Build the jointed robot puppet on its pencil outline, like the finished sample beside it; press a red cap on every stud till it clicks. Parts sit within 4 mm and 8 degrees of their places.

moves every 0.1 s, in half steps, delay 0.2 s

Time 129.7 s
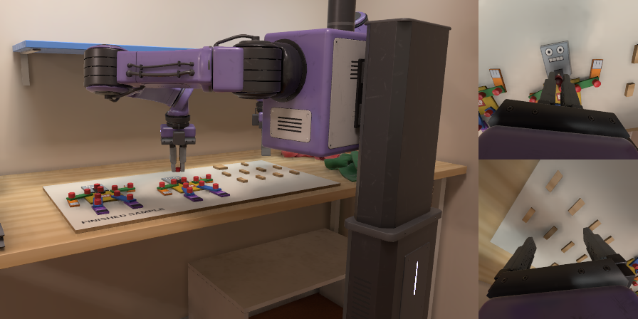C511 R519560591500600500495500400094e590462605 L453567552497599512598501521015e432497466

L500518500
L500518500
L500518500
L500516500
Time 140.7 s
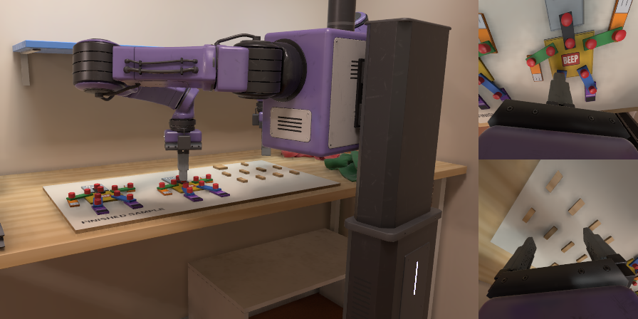C511 R520560591500600500495500400094e590462605 L461569529499600500598501521000e431496453

L500520500
L499520498
L500522500
L499526498
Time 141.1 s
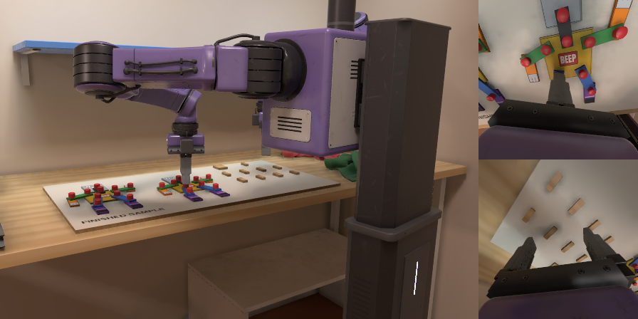C511 R520560591500600500495500400094e590462605 L462571529500600500598500521000e431497453

L499528498
hold
hold
L500516500
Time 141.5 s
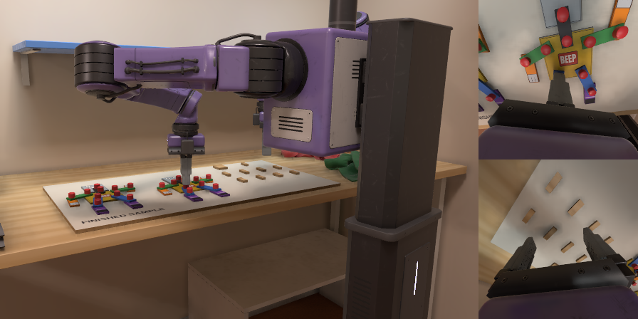C511 R520560590500600500495500400094e590462605 L462571529499600500598501521000e431497453

L500508500
L500498500
L502490495
L510484469
L519480439
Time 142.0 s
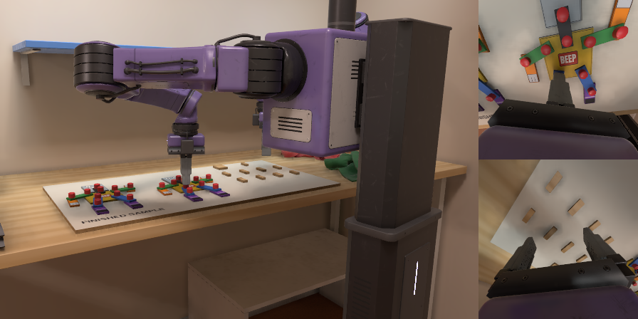C511 R520560591500600500495500400094e590462605 L462571529499600500598501521000e431497454

L523488430
L519498439
L510506465
L505512484
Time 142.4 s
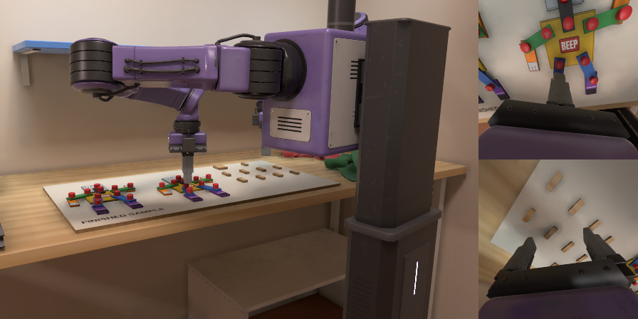C511 R520560591500600500495500400094e590462605 L464569522500600500598500521000e432496447

L502516495
L502520499
L500522500
L499522498
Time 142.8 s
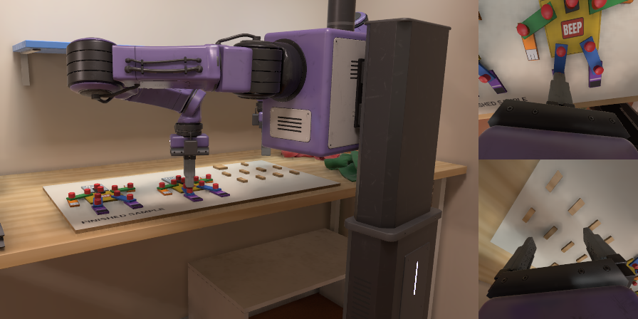C511 R519560591500600500495500400094e590462605 L466570518500600500598500521000e433496443

L499524498
L499524498
hold
hold
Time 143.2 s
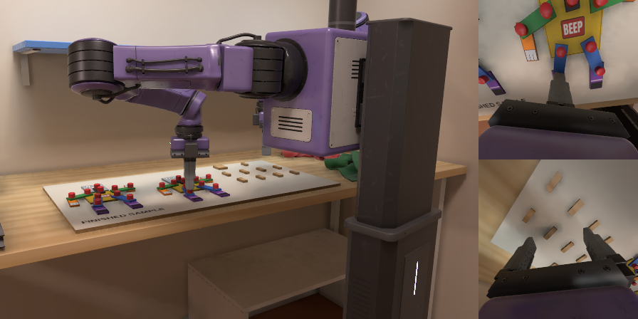C511 R520560590500600500495500400094e590462605 L466571518499600500598501521000e433497443

L499516498
L499508498
L500498500
L503488501
L517484511
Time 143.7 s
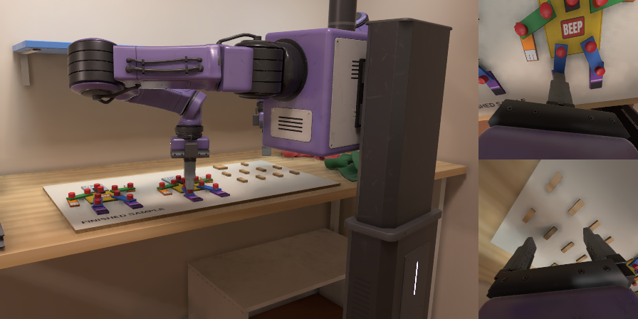C511 R520560591500600500495500400094e590462605 L466571518499600500598501521000e433497443

Re498500501 L538482527e494502542
L566488546
L585492558
L578498555
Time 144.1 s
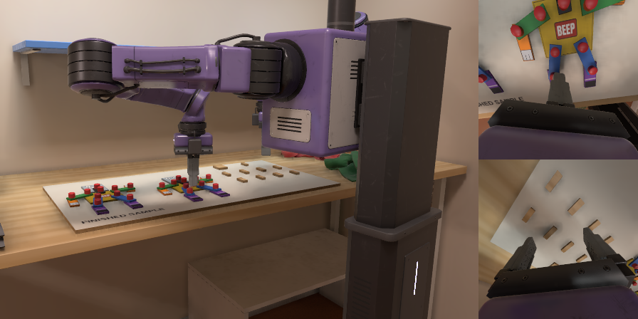C511 R519560590500600500495500400094e590462605 L469569520500600500598500521000e432496445

L559502541
L532510521
L514514508
L504516503
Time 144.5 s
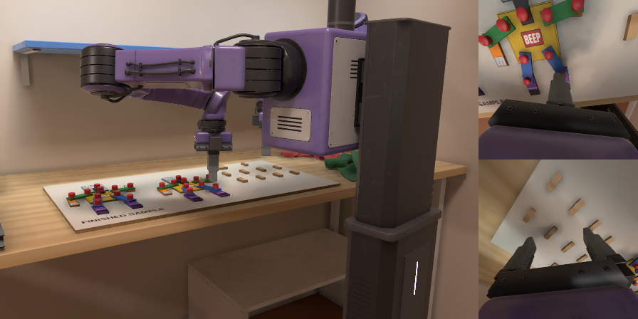C511 R520560591500600500495500400094e590462605 L481569528499600499598501521000e431497462

L500518500
L500520500
L499522498
L499524498
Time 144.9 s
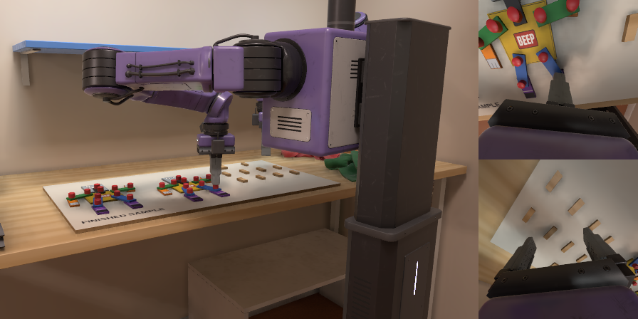C511 R519560591500600500495500400094e590462605 L482571529500600500598500521000e432499464

L499526498
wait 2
L499516498
L499508498
L499498498
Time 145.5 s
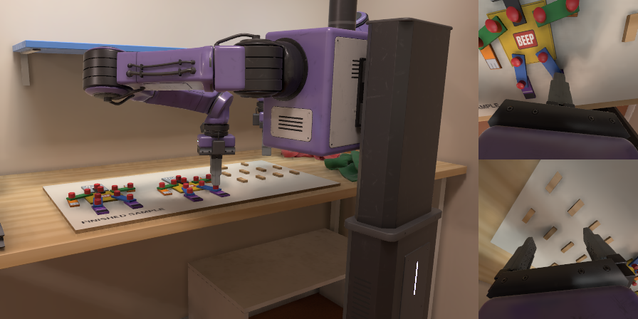C511 R520560590500600500495500400094e590462605 L482571529499600500598501521000e432499464

L495488503
L473484517
L449480535
L442488539
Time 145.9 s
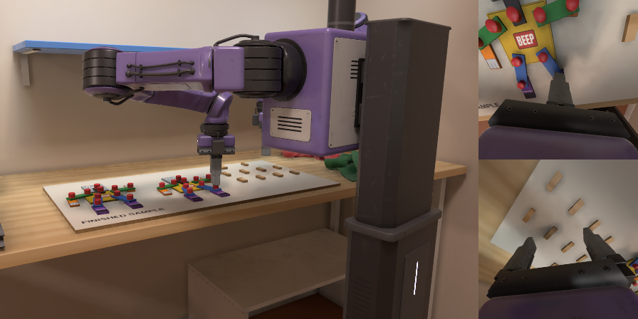C511 R520560591500600500495500400094e590462605 L482571529500600500598500521000e432499464

L450498534
L469506522
L485512510
L496516502
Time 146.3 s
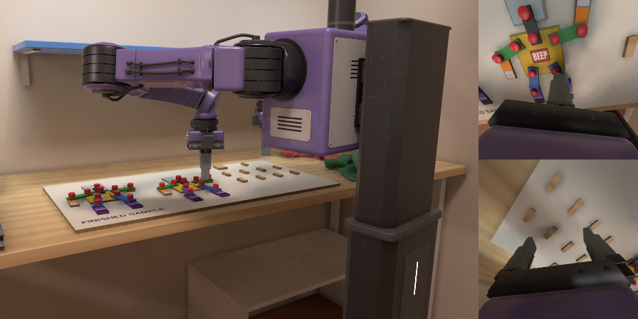C511 R520560591500600500495500400094e590462605 L474569534500600500598500521000e432497464

L500520500
L500522500
L500522500
L499526498
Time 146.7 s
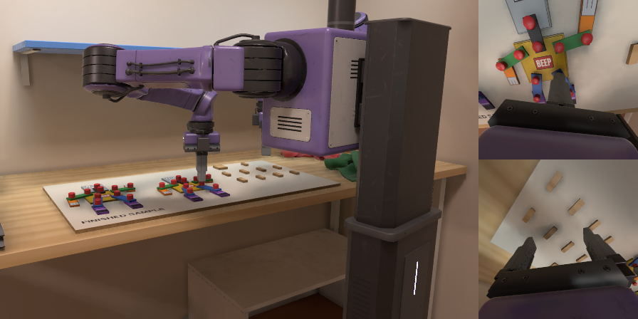C511 R520560591500600500495500400094e590462605 L472571536500600500598500521000e432497465

L499528498
hold
hold
L499516498
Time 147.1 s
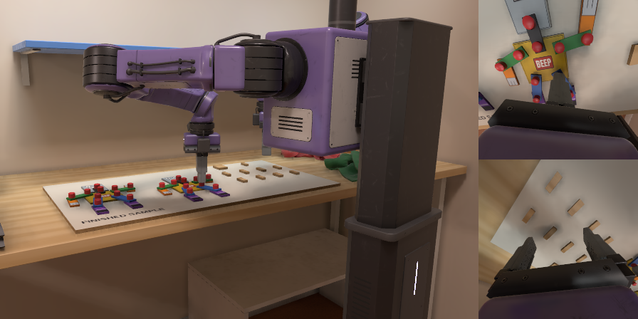C511 R520560590500600500495500400094e590462605 L472571536499600501598501521000e432498465

L500508500
L500498500
L498490505
L485484535e503500521
L475480566
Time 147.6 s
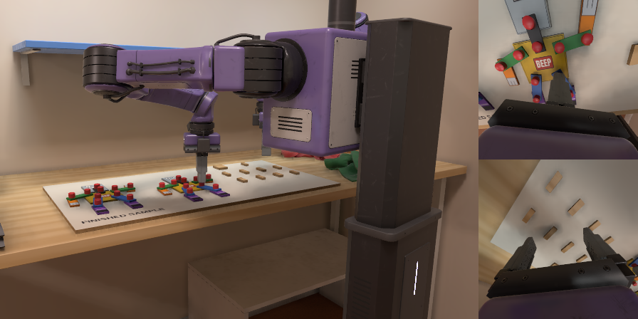C511 R520560591500600500495500400094e590462605 L472571536499600500598501521000e432498465

L472488577
L475498566
L485506540
L492512518
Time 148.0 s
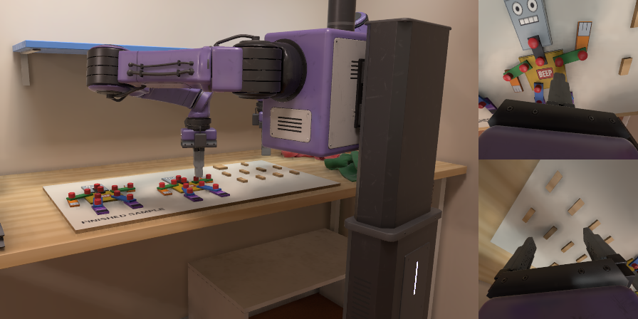C511 R520560591500600500495500400094e590462605 L469569544500600500598500521000e432497470

L497514504
L500518500
L500520500
L500522500
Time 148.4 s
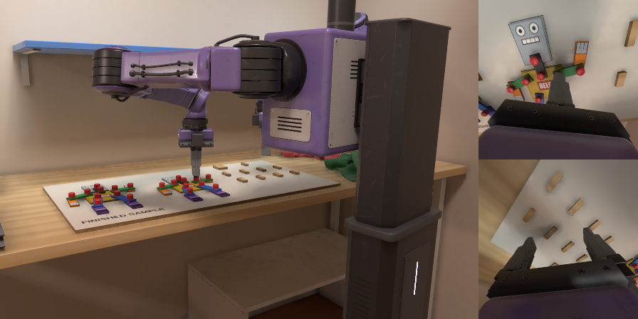C511 R520560591500600500495500400094e590462605 L467570549500600500598500521000e433498474

L499526498
L499526498
L499528498
hold
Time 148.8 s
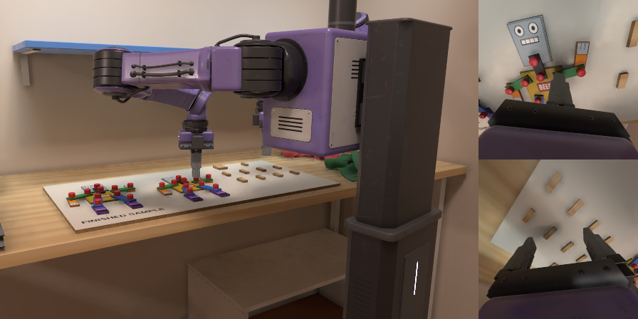C511 R520560590500600500495500400094e590462605 L467571549499600500598501521000e433498474

hold
L499518498
L500508500
L500498500
L504490503
L524484519
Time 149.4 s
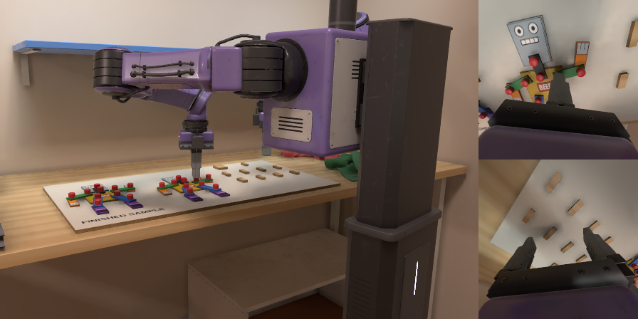C511 R520560590500600500495500400094e590462605 L467571549499600500598501521000e433498474

L545480537
L551488543
L543496536
L526506522
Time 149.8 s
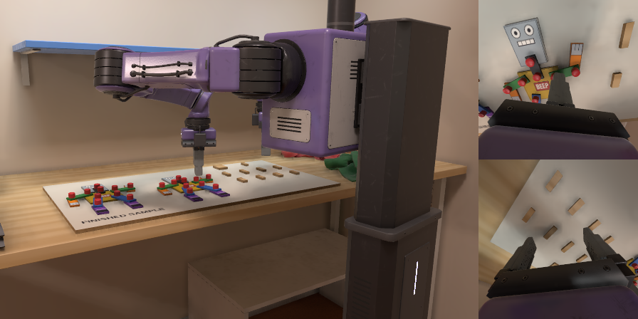C511 R519560591500600500495500400094e590462605 L470569551500600500598500521000e434498477

L512512509
L504516503
L500520500
L500522500
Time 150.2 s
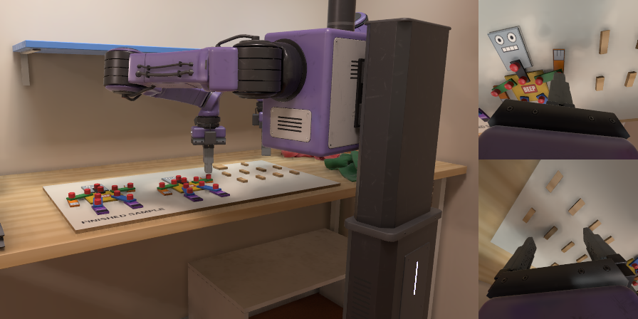C511 R520560591500600500495500400094e590462605 L475569556500600500598500521000e436498484

L499522498
L499526498
L499526498
hold
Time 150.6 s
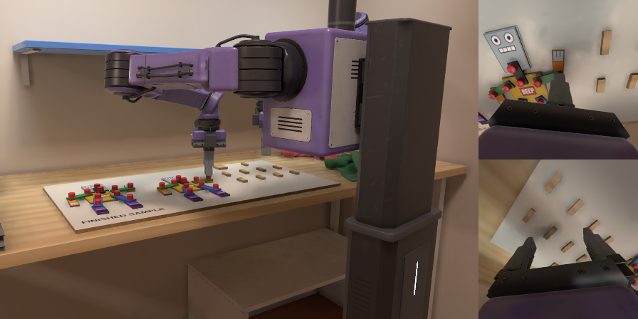C511 R520560590500600500495500400094e590462605 L475571556499600500598501521000e436499484

hold
L499518498
L499508498
L499498498
L499486498
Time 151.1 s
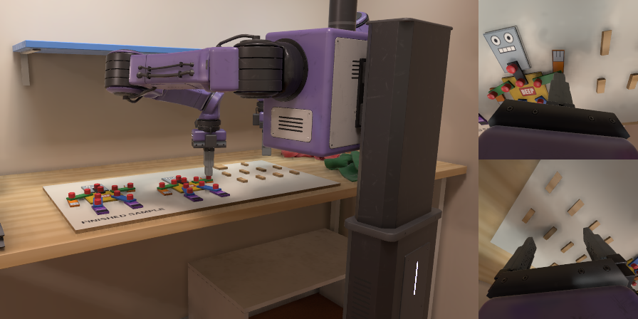C511 R520560590500600500495500400094e590462605 L475571556499600501598501521000e436499484

L499464498
L495440498
L467416486
L437406473500500500540e484458445
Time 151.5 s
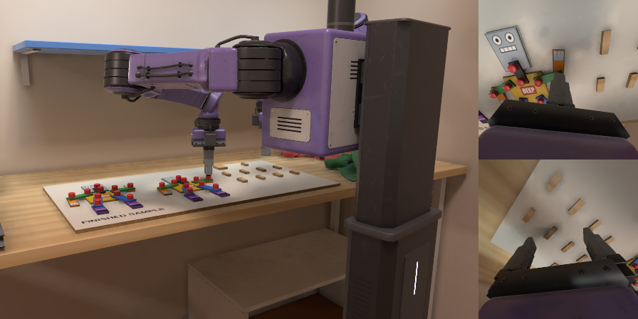C511 R519560591500600500495500400094e590462605 L475570556500600500598500521000e436498484

L423408467500500500540
L429422471499500498540
L454442479499500498540
L478462489500500500540
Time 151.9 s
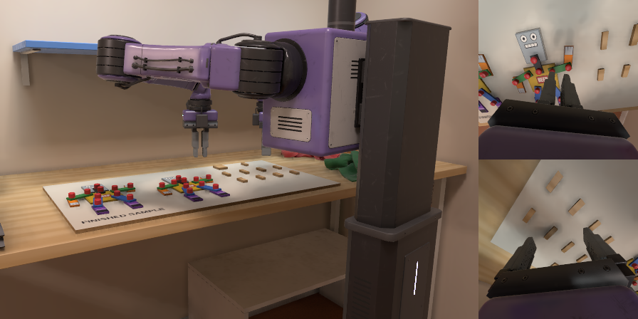C511 R520560591500600500495500400094e590462605 L468555553500600500598500521031e434491476

L494478497498500501525
hold
hold
hold
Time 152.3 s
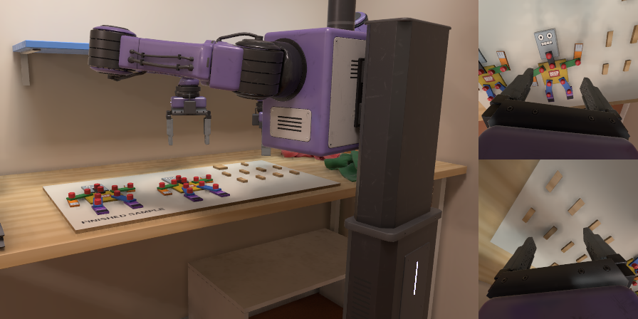C511 R520560591500600500495500400094e590462605 L462547550500600500598500521094e433487471

L500500500
hold
hold
hold
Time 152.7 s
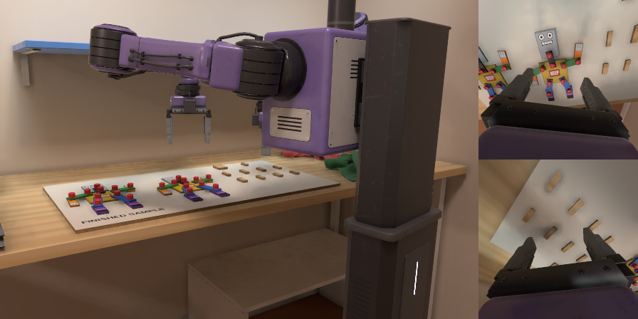C511 R519560591500600500495500400094e590462605 L462547550500600500598500521094e433487472

hold
hold
hold
hold
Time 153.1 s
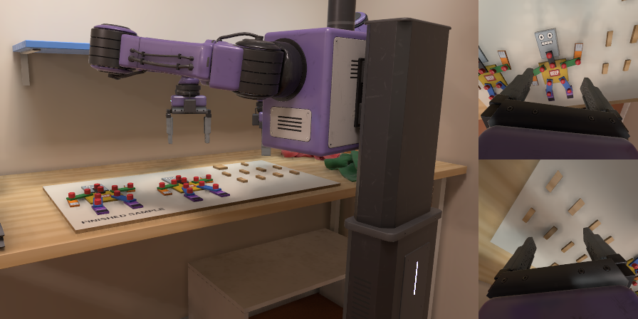C511 R520560591500600500495500400094e590462605 L462547550500600499598500521094e433487472

done
